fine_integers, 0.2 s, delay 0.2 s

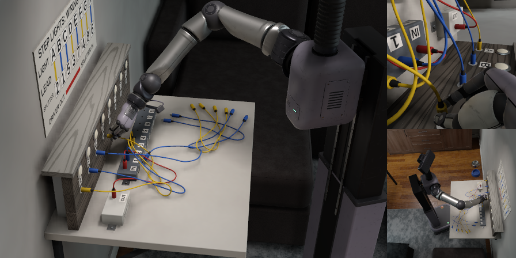R 586 -287 105, 58 -24 -78, 38 93 0, 2, tips 11 28 105, 13 49 107, 5 37 56, -8 35 49. Base. Camera 782 1289 1213, -23 -79 -57, -96 27 2
58552,-28666,10482,4769,24258,-1669,213,1090,2840,10473,1302,4902,10676,534,3724,5581,-816,3509,4933,0,0,0

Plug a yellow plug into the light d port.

59035,-28858,10458,4776,24255,-1670,0,1252,3703,10263,1451,3966,10367,534,3724,5545,-818,3506,4942,15,-7,-1
